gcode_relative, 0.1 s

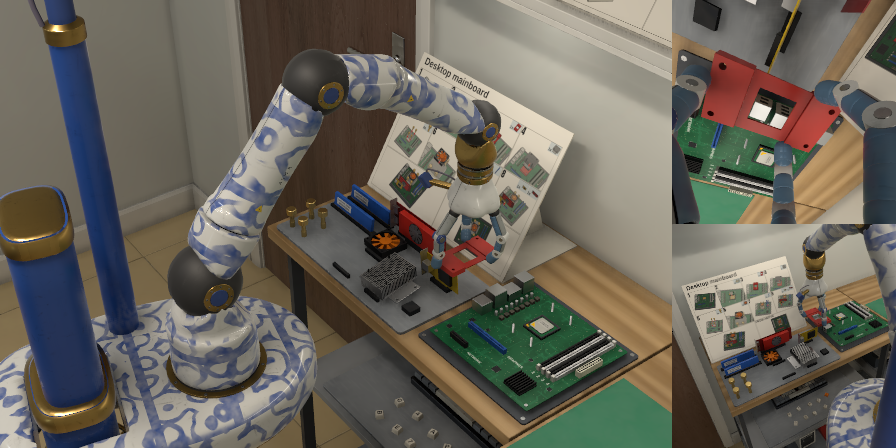R 543 75 114, -1 1 -100, 99 16 -1, 83, tips 0 -71 148, 35 16 149, -34 19 149. Base. Camera -156 -1246 1212, 27 77 -57, 94 -35 -4

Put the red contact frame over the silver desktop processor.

G91 G1 X11.2 Y-18.4 Z0.4 A0.2 B0.2 C-0.5 S67.7
